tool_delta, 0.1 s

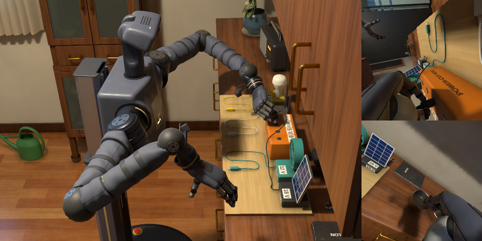R 47 1001 1084, 0 100 0, 99 0 -16, 96, tips 15 -12 123, 21 106 124, 4 106 125, -13 107 122, -28 104 102. L 318 1126 1644, 74 56 -36, 44 -1 90, 4, tips 14 -34 124, 16 -61 126, 7 -45 63, -10 -43 56, -22 -42 51. Base. Camera 2130, -2 56 83, 100 4 0

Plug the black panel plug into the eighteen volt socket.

R500500500t500500500 L502491477500504499504t500503500i500497500m500500501r500500500l501500500 B500500500
